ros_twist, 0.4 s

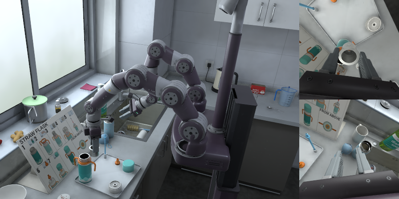R 464 -203 230, 78 -3 -62, 29 -87 41, 34. L 515 121 212, -1 0 -100, -53 85 0, 48. Base. Camera 104 1162 995, 13 -90 -42, -98 -18 6

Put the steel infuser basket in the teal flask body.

right_twist: {linear: {x: 0.001, y: 0.001, z: 0.000}, angular: {x: 0.00, y: 0.00, z: 0.00}}
right_gripper: {position: 0.034}
left_twist: {linear: {x: 0.109, y: 0.022, z: 0.001}, angular: {x: 0.00, y: 0.00, z: 0.08}}
left_gripper: {position: 0.038}
cmd_vel: {linear: {x: 0.000, y: 0.000}, angular: {z: 0.000}}
